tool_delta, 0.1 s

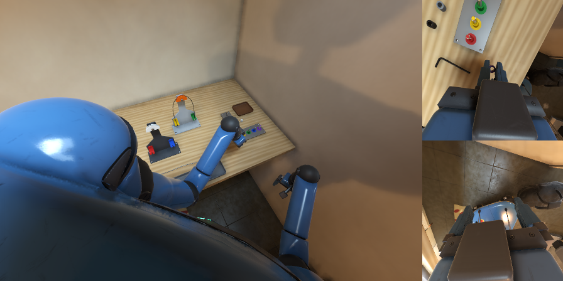R 370 772 239, 2 100 5, 74 2 -67, 94. L 147 677 456, 32 92 22, 59 0 -81, 15. Camera 1545, 0 82 57, 100 0 0

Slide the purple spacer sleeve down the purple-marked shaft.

R500500500 L547492517500500500485
